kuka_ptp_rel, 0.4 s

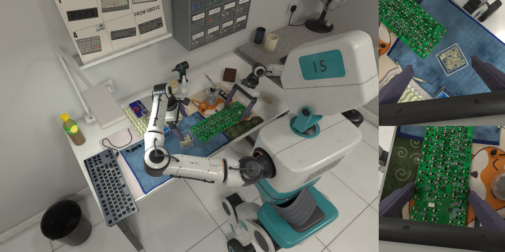R joints 87 33 -89 93 -74 68 -42, 472 -26 25, -7 47 -88, 99 13 0, 119. L joints 109 63 -100 94 116 -91 -91, 447 295 105, -7 -29 -96, -84 54 -10, 128. Torso joints 195. Base. Camera -220 591 1021, 56 -28 -78, -46 -89 -1

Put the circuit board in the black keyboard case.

R: PTP_REL {A1 1.21, A2 -0.76, A3 -0.25, A4 0.08, A5 -0.42, A6 1.09, A7 1.32}
R: GRIP(113.1)
L: PTP_REL {A1 -2.75, A2 -2.86, A3 -2.00, A4 8.18, A5 3.17, A6 17.20, A7 28.10}
